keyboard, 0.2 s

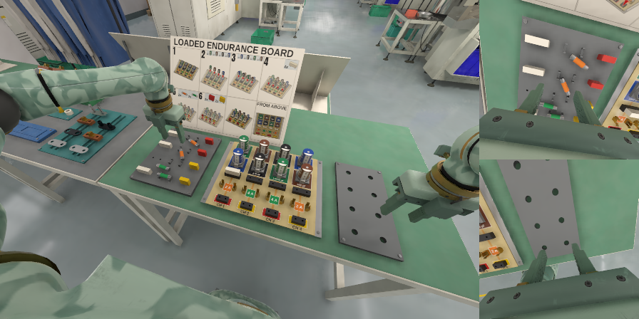R 374 393 170, 0 100 0, 95 0 -30, 49. L -228 415 453, 0 100 -1, 95 0 -30, 58. Base. Head 17 50. Camera 496, 0 76 65, 100 0 0

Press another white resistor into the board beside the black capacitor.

L> a34 f8 w19
